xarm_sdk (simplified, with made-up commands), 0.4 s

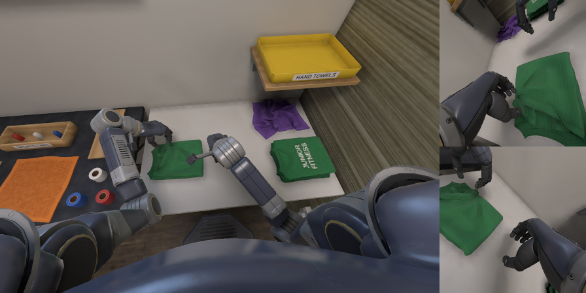R 398 -16 918, 0 0 -100, 98 17 0, 47, tips 15 16 124, 21 78 125, 4 78 125, -13 78 121, -28 80 110. L 487 205 897, 0 0 -100, -46 89 0, 34, tips 15 -22 125, 21 -72 125, 4 -71 125, -13 -72 122, -28 -74 109. Base. Head -6 60. Camera 99 -6 1496, 50 -5 -87, -11 -99 0
right.set_servo_cartesian([398.5, -16.5, 918.5, -180.0, -0.1, 100.0])
right.set_gripper_position(418)
right.move_thumb(15.2, 15.9, 124.2)
right.move_index(20.8, 78.1, 125.3)
right.move_middle(3.9, 78.0, 125.1)
right.move_ring(-12.8, 78.0, 121.5)
right.move_little(-27.9, 80.4, 109.5)
left.set_servo_cartesian([487.0, 205.4, 896.6, 179.9, -0.2, -152.5])
left.set_gripper_position(302)
left.move_thumb(14.6, -22.2, 124.6)
left.move_index(20.9, -71.5, 125.1)
left.move_middle(3.9, -71.1, 125.4)
left.move_ring(-12.6, -71.9, 121.7)
left.move_little(-27.9, -73.9, 109.1)
base.move(0.0, 0.0, 0.0)
head.move(-6.1, 60.0)

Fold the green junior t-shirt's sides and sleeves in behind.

right.set_servo_cartesian([398.4, -16.6, 918.5, -180.0, -0.1, 100.0])
right.set_gripper_position(420)
right.move_thumb(15.2, 15.2, 123.6)
right.move_middle(4.2, 78.5, 124.7)
right.move_ring(-12.3, 77.2, 121.8)
right.move_little(-27.7, 79.8, 109.4)
left.set_servo_cartesian([498.9, 192.5, 881.4, 180.0, -0.1, -164.9])
left.set_gripper_position(304)
left.move_thumb(14.7, -21.9, 124.7)
left.move_index(20.9, -71.5, 125.5)
left.move_middle(4.0, -71.6, 125.6)
left.move_ring(-12.6, -72.1, 121.7)
left.move_little(-27.8, -74.1, 109.1)
base.move(0.1, 0.0, 0.0)
